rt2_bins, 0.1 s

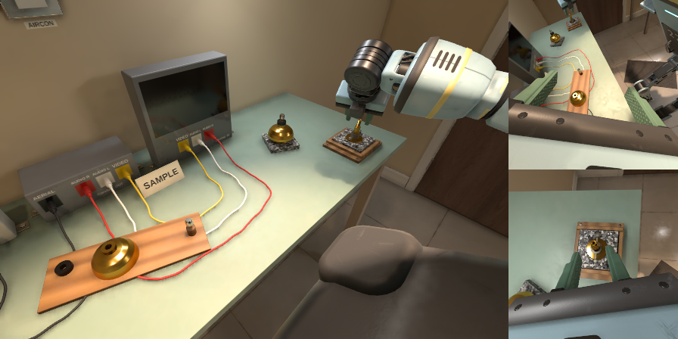R 414 -688 906, 13 -58 -80, -97 -23 0, 39. L 453 90 1083, -17 -85 -51, -81 41 -42, 110. Base. Camera 204 -61 1219, 54 -55 -64, -72 -70 0

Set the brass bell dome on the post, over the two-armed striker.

0 131 146 130 128 128 136 164 128 128 128 128 128 128 0 128 128 128
